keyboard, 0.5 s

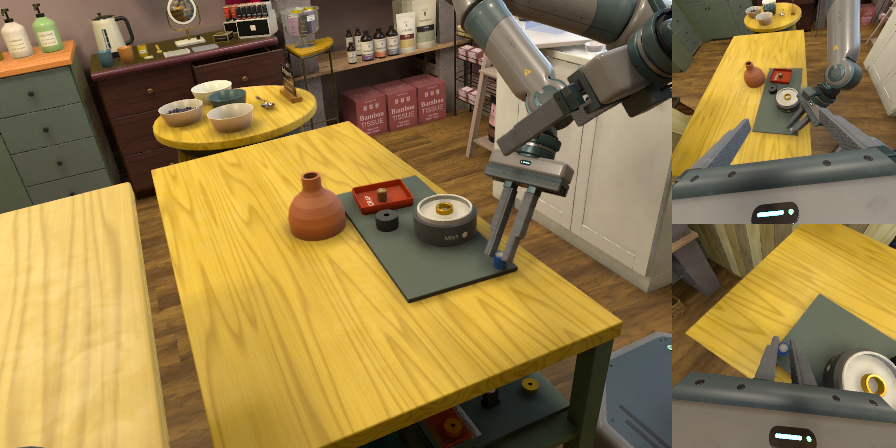R 215 528 749, -41 79 -45, -73 0 68, 20. L 248 285 676, -38 67 64, 86 0 51, 128. Camera 568, -6 51 86, 99 12 0

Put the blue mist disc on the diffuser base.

R> a6 r40 w9 e3 x20
